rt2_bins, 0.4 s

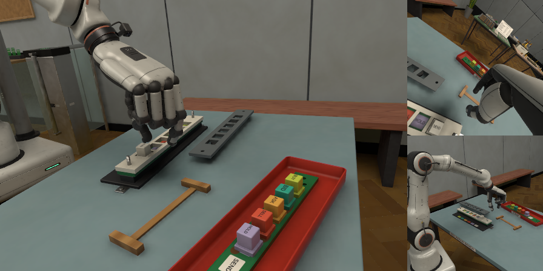R 632 136 969, -1 0 -100, 99 13 -1, 23, tips 21 36 176, 21 98 178, 9 62 102, -14 58 91, -31 57 83. Base. Camera 1041 -253 1182, -56 74 -37, 82 57 -9

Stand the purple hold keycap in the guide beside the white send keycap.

0 197 103 128 128 129 114 212 128 128 128 128 128 128 128 128 130 128 128 129 128 128 129 128 128 128
